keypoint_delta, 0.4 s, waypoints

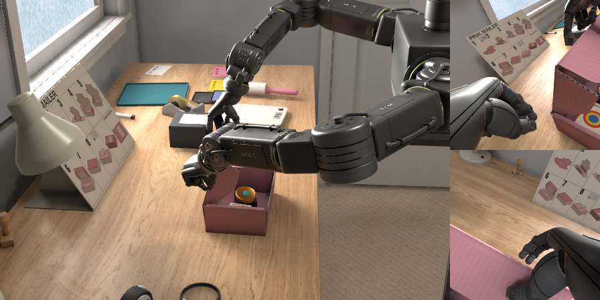R -9 647 1444, 24 89 -38, -94 32 15, 40, tips 13 12 105, 20 65 105, 5 65 105, -8 33 56, -18 33 50. L -54 674 1253, 15 94 31, 79 7 -61, 0, tips 13 -34 105, 20 -43 105, 5 -42 106, -8 -34 56, -18 -33 50. Base. Camera 1590, -1 43 90, 100 2 0

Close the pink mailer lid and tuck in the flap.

R540509494449521507474496503t500507499i500500500m500500500r500500502l499500500 L443532556509498495510500496t505466479i495518491m498517488r500500497l501500497 B500500500
